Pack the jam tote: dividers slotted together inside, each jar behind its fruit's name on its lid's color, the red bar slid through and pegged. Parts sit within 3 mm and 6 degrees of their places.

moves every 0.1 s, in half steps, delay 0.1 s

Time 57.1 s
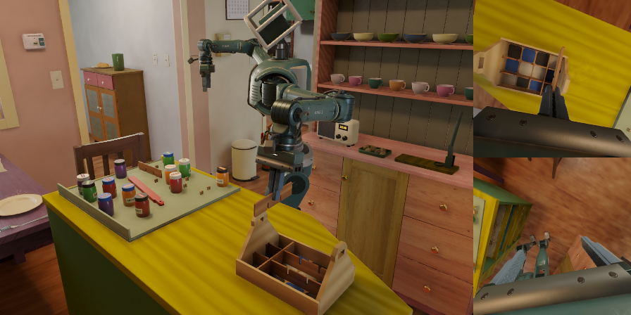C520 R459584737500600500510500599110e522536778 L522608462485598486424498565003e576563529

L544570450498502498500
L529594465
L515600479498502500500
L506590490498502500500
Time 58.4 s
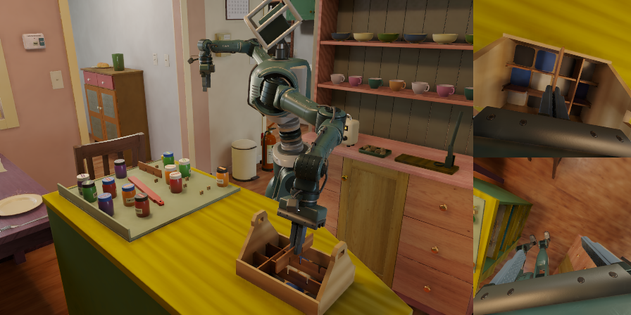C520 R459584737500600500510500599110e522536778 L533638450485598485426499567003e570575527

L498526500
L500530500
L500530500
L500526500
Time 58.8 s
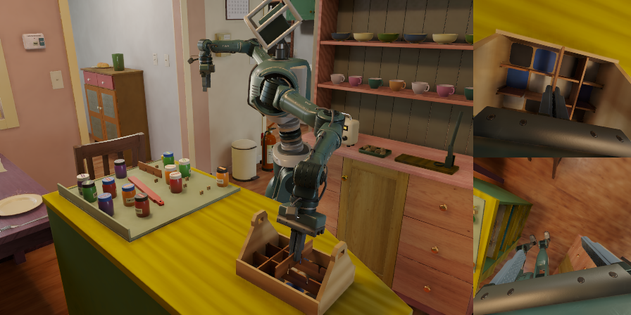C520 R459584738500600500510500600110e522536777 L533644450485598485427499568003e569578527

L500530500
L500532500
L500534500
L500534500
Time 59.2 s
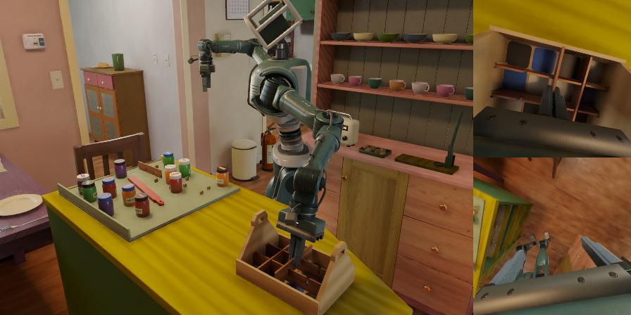C520 R459584738500600500510500600110e522536778 L533648450485598484427499568003e568580527

L500534500
L500530500
L502522502
hold
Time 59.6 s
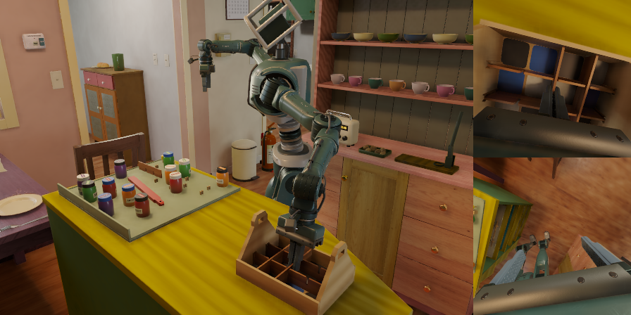C520 R459584738500600500510500599110e522536778 L533651450485598485427499568003e567581526

hold
hold
L502508500
L502502498500500500513
L502500498
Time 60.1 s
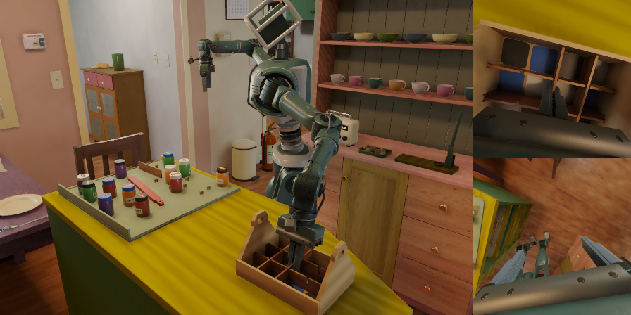C520 R459584738500600500510500599110e522536778 L533651450485598485427499568003e567581527

hold
hold
hold
hold
L500490500
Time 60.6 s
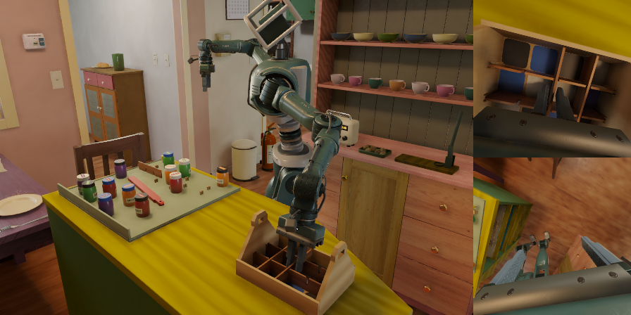C520 R459584737500600500510500599110e522536778 L533651450485598485427499568016e567581527

L500476500500500500514
L500456502
L500436502
L496414504500502500500
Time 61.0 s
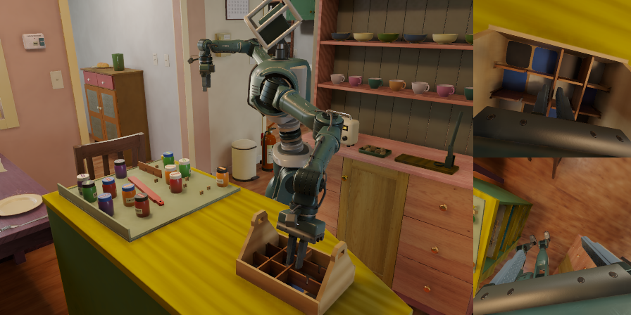C520 R459584737500600500510500599110e522536777 L533646450485598485427500568016e569578527

L488400508502506500500
L473400521502512500500e510466500
L457408532500516500500
L440426544500520500500
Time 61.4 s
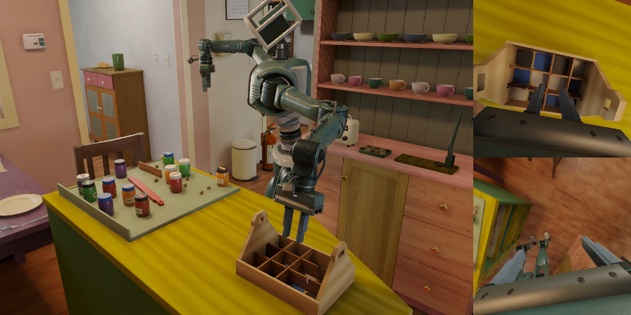C520 R459584737500600500510500599110e522536777 L530627452485598486430499571030e572571527

L426448555500524500500
L416472563500526500500
L412492565500524500500
L412504565502524500500
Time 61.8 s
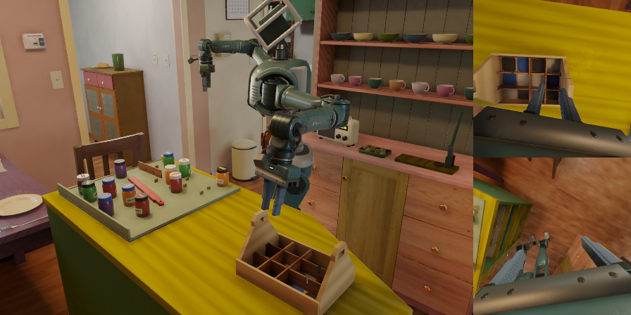C520 R459584737500600500510500599110e522536777 L514615465483598488444500583030e573567527

L411510567502524500500
L413512569500524502500
L415512571500526502500e473508487
L419512573500526500500e471508487
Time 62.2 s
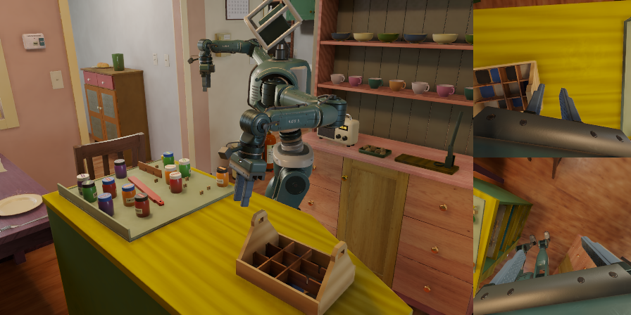C520 R459584737500600500510500599110e522536777 L498616477481598491457500590030e569566526

L417512575500524500500e463502483
L421512577500524500500e459500484
L423512579502524500500
L425512581502524500500
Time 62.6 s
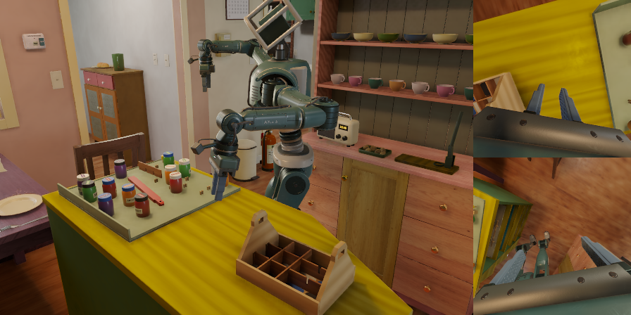C520 R459584737500600500510500600110e522536777 L479619495480598495476500597030e560567521

L427514583500524500500
L429514585500526500500
L431514589500526502500
L433514591502524502500
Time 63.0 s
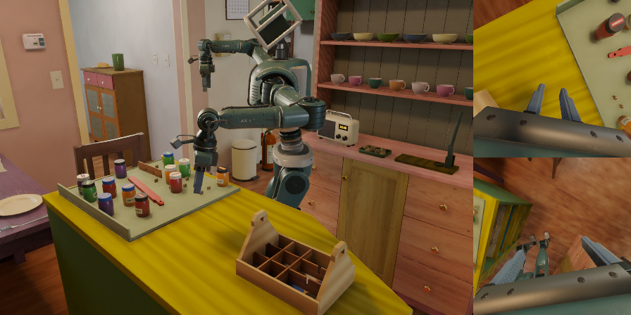C520 R459584737500600500510500599110e522536777 L464622513480598499494500600030e549566518

L435512591500524500500
L437512592500524500500
L439514592500524500500
L442514594502524500500
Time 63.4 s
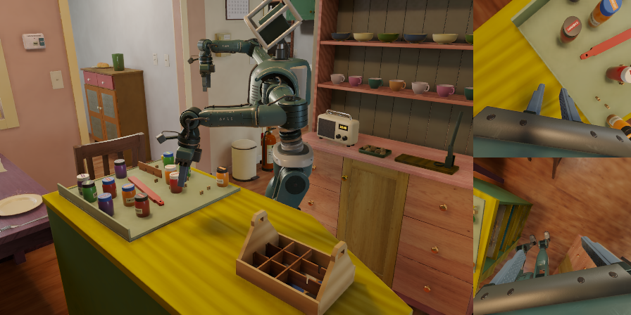C520 R459584737500600500510500599110e522536777 L453624529480598502509500600030e538565517

L444512596502526500500
L448510598500526500500
L450510600500524502500
L452512600500524502500
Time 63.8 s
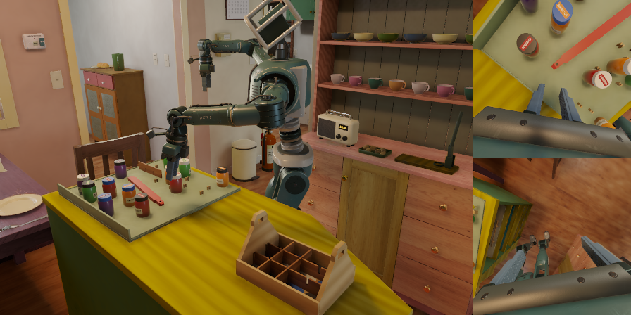C520 R459584737500600500510500599110e522536777 L441627549481598506527499596030e521564518

L452512602502524500500
Re502500500 L454510604502524500500e411496533
L456510606500524500500
L460508602500524500500
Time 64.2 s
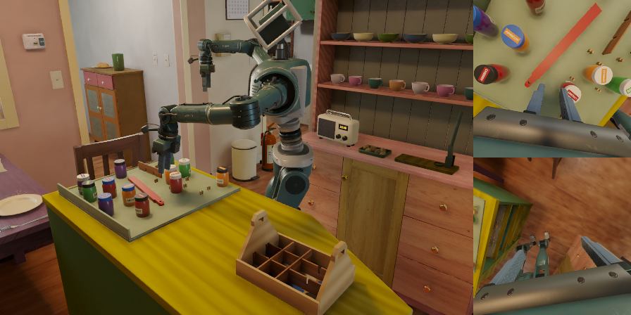C520 R459584737500600500510500599110e522536777 L430630573482598510545499589030e498564525

L462510606502526500500
L462510606502524500500
L462514604500522500500e422500563
L462518604500518502500
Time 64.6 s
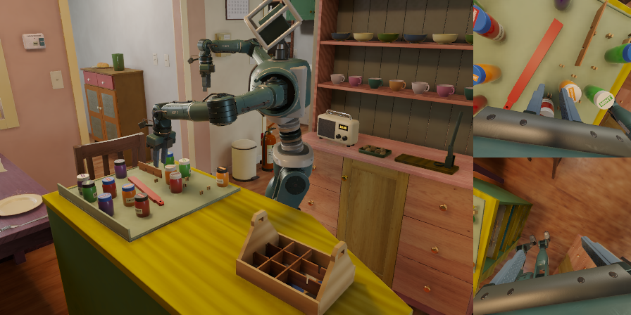C520 R459584737500600500510500599110e522536777 L422632594485598513560498580030e481565537

L464524597500514502500
L471532581502510500500
L478538561
L489536534
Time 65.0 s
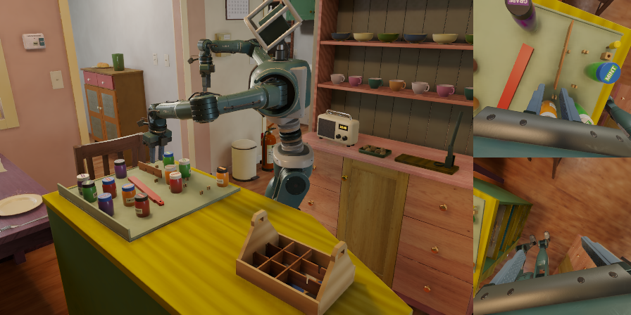C520 R459584737500600500510500600110e522536777 L415637613486598515567498574030e470569550

L494526512
L498514500
hold
hold
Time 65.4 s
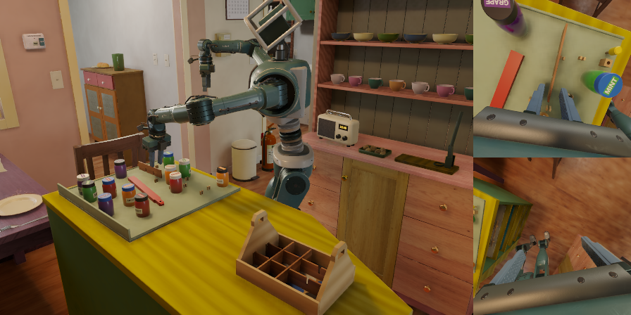C520 R459584737500600500510500600110e522536777 L414642616486598515567498574030e469570552

hold
L500508500500500502496
L500518498
L502528498
L500534498498502500490
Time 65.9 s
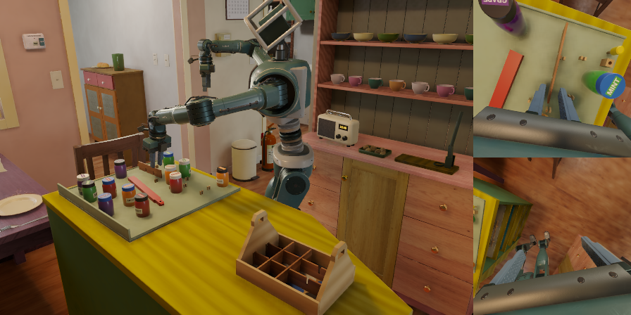C520 R459584737500600500510500599110e522536777 L414644616485598515567499574026e469571552

L500530500
L500524502
L500512500
L500504500
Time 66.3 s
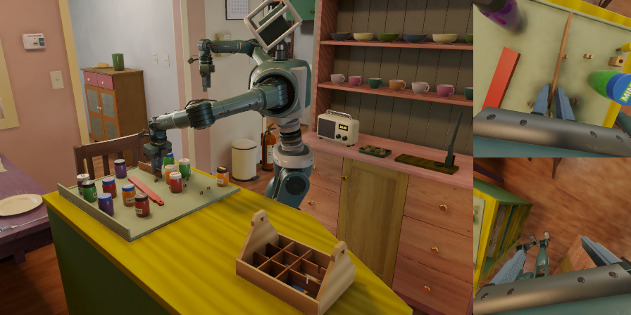C520 R459584737500600500510500599110e522536777 L414650616485598514568499574016e469574553

hold
L500500500500500500484
hold
hold
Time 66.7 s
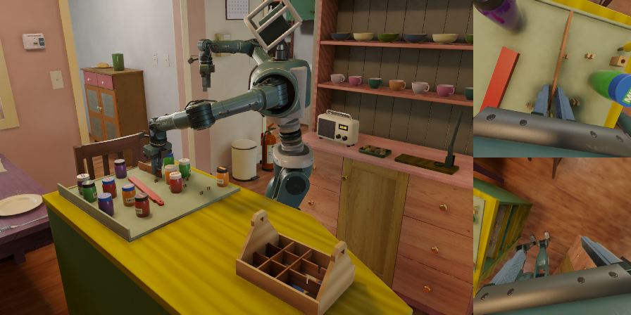C520 R459584737500600500510500599110e522536777 L414650616485598514568500574006e469574553

hold
hold
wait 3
L500490500
L500476500
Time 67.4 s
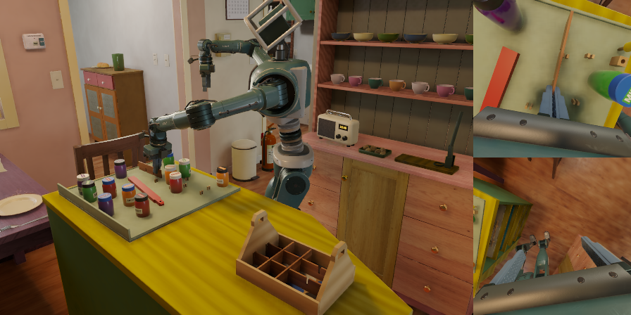C520 R459584737500600500510500599110e522536777 L414650616485598514568500574003e469574553

L500454500e502476494
L500434498500498500500e502464492
L502412492500496500500e507456484
L507402482500494500500e515458473
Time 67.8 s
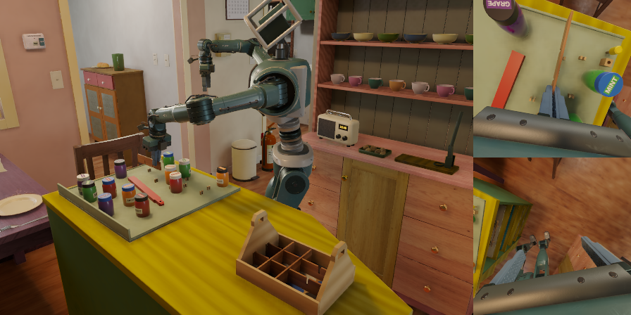C520 R459584737500600500510500599110e522536777 L414639615485598514567500574003e469570552

L513398467502490500500e527460463
L520406449500486500500e536462455
L527424431500482500500e548468446
L535442415500480498500
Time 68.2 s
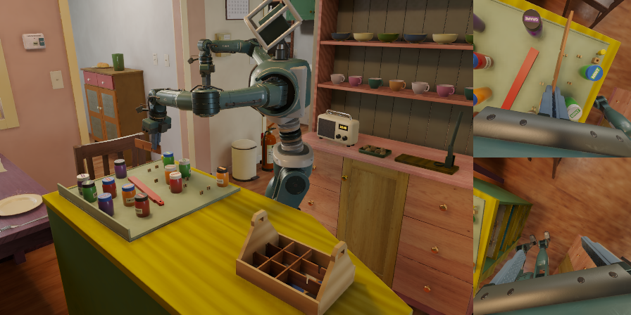C520 R459584737500600500510500599110e522536777 L417619607483598513561500579003e474561545

L540466404500478498500
L542480398500478500500
L544492396498478500500
L544496396498478500500
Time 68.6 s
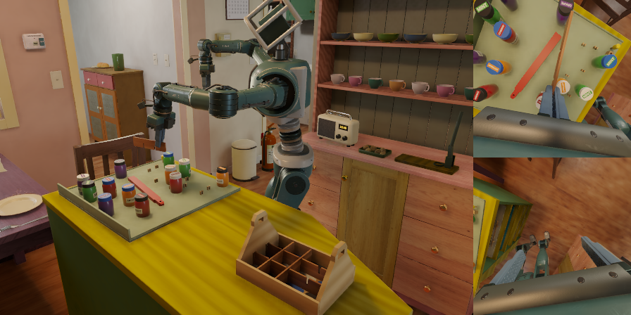C520 R459584737500600500510500600110e522536777 L426612587481598511548499588003e489559531

L544500396500478500500
L546500396500478498500
L548500396500478498500
L550498400498478500500
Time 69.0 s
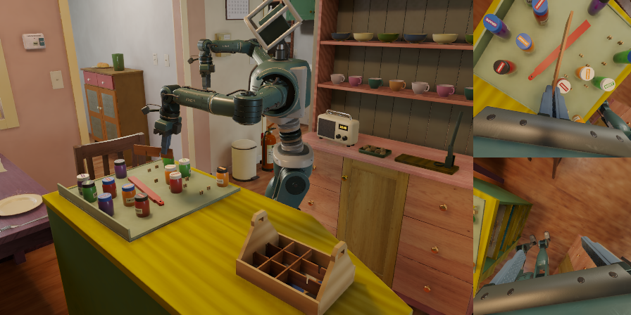C520 R459584737500600500510500599110e522536777 L435612566480598508533499594003e507562522

L552498402498478500500
L556500402500478498500
L558500402500476498500
Re500498500 L560500404500476500500e586518497
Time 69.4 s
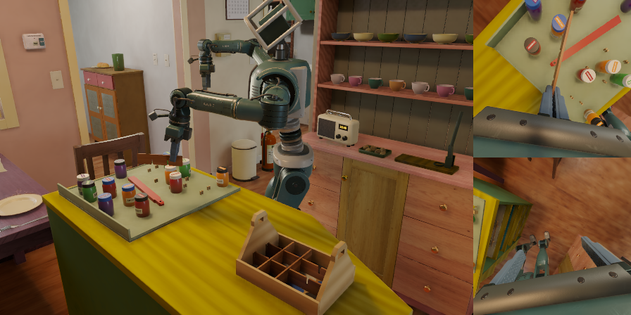C520 R459584737500600500510500599110e522536777 L448612543480598504515499599003e530565517

L563498408498478500500
L565498407498478500500
L567498409500478500500
L569498409500478500500
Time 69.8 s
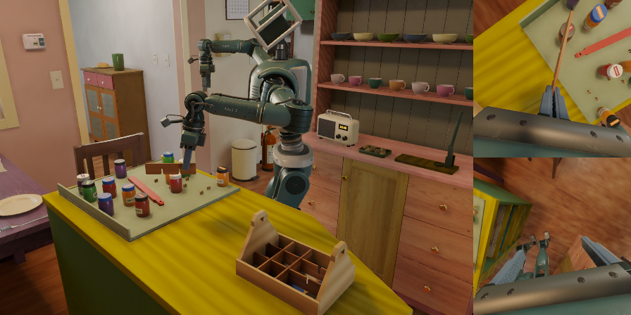C520 R459584737500600500510500599110e522536777 L461612524479598500499500600003e547569518

L571498413500478500500e563516516
L573498415498478498500e561518518
L575500417500478498500
L577498419500478500500
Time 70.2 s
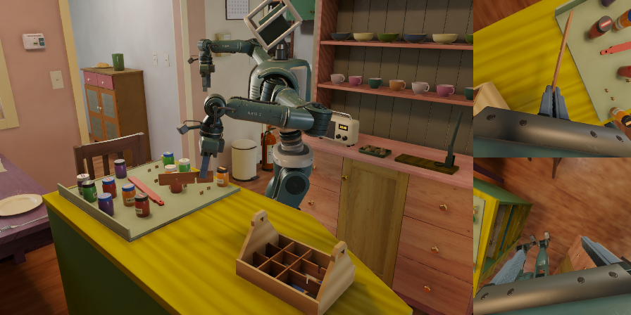C520 R459584737500600500510500599110e522536777 L474611508479598497485500599003e557571521

L579498421500478500500
L579498423498478500500e543510520
L581498427498476500500
L585500429500476500500
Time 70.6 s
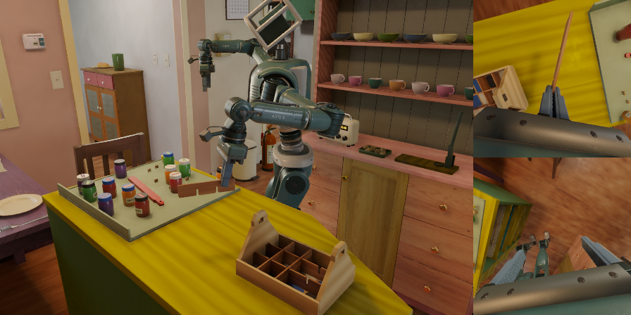C520 R459584737500600500510500599110e522536777 L492611490479598493468500595003e569573526

L589500431500478498500
L590498435500478500500
L590498437500478500500e525502515
L592498438500478500500e521504513
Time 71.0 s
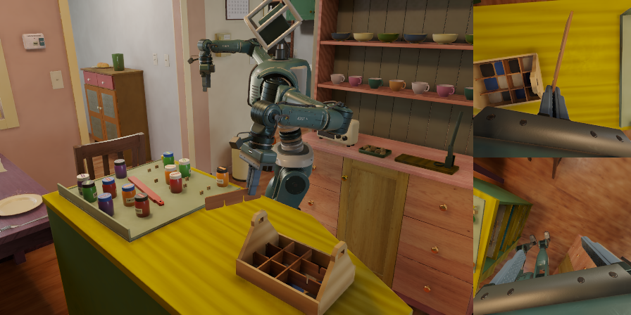C520 R459584737500600500510500599110e522536777 L511611476481598491453499588003e576573530

L592498440500478500500e516504511
L594500440498478500500e516498511
L594506442498478500500
L594514444500478498500
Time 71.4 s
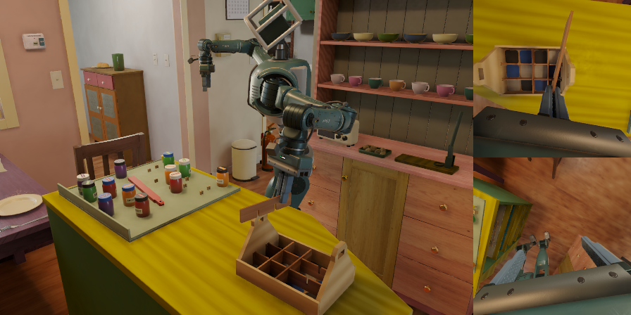C520 R459584737500600500510500600110e522536777 L531611463482598487439499580003e579573532

L588530447500478498500
L582548451500480500500
L567570459498484500500
L551584470498488500500
